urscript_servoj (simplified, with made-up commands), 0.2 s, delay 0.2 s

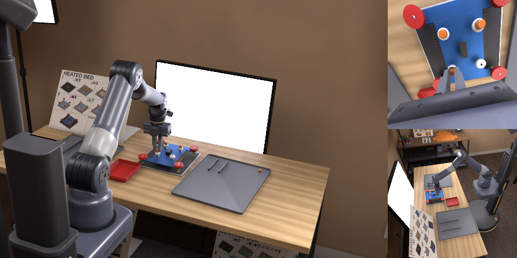R joints -4 55 64 0 61 0, 620 34 72, 0 0 -100, 6 -100 0, 13. Torso joints 499. Base. Camera -966 -744 976, 85 33 -42, 37 -93 3
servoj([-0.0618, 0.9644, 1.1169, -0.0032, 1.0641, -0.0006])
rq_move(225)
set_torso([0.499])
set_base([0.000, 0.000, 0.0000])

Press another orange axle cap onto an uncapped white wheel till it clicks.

servoj([-0.0617, 0.9793, 1.1175, -0.0029, 1.0494, -0.0010])
rq_move(255)
set_base([0.000, 0.000, 0.0001])
